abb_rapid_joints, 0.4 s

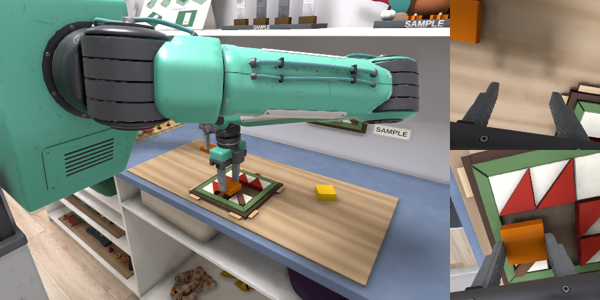R joints 83 40 -109 124 72 -75 0, 423 -140 63, 0 -1 -100, 100 -3 0, 50. L joints 69 22 -83 91 -110 89 66, 585 49 67, 0 0 -100, -2 -100 0, 65. Torso joints 666. Base. Camera -137 -569 484, 72 57 -41, 61 -79 -2
T_ROB_R: MoveAbsJ [82.8,39.8,-108.6,124.1,71.7,-74.6,-0.5], vmax, fine, tool0;
T_ROB_R: g_MoveTo 50.0;
T_ROB_L: MoveAbsJ [68.6,22.4,-83.0,91.0,-109.7,89.0,66.4], vmax, fine, tool0;
T_ROB_L: g_MoveTo 65.4;
Set_torso [666.3];
Set_base [0.0,0.0,0.0];

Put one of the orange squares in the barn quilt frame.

T_ROB_R: MoveAbsJ [82.2,38.5,-108.4,123.8,71.2,-74.4,-0.3], vmax, fine, tool0;
T_ROB_R: g_MoveTo 40.6;
T_ROB_L: MoveAbsJ [69.2,27.6,-81.9,83.9,-108.2,86.0,53.6], vmax, fine, tool0;
